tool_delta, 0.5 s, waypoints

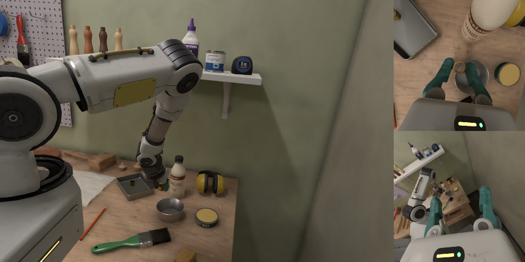R 29 -95 47, 38 34 86, 89 12 -45, 72. L -92 458 742, 16 86 48, 95 0 -32, 21. Camera 552, 2 31 95, 100 -8 0

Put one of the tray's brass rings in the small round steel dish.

R500500499500500500500 L478551494492499513490
